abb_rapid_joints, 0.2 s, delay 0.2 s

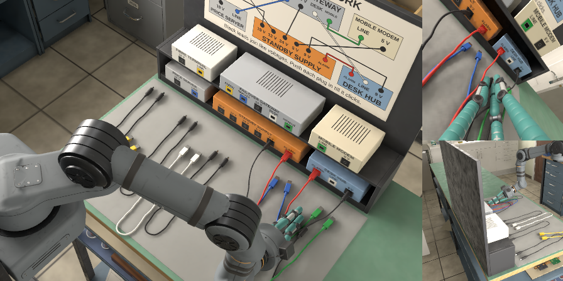R joints 34 36 99 85 86 85 -119, 569 -364 22, 94 1 -34, 34 0 94, 13. Torso joints 911. Base. Camera -137 -605 1257, 48 36 -80, 64 -77 4
MoveAbsJ [34.0,36.1,98.8,85.4,86.1,84.8,-118.7], vmax, fine, tool0;
g_MoveTo 13.1;
Set_torso [910.6];
Set_base [0.0,0.0,0.0];

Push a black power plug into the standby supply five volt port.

MoveAbsJ [32.5,34.5,99.0,82.8,88.9,83.9,-116.1], vmax, fine, tool0;
g_MoveTo 0.0;
Set_base [0.0,0.1,0.0];
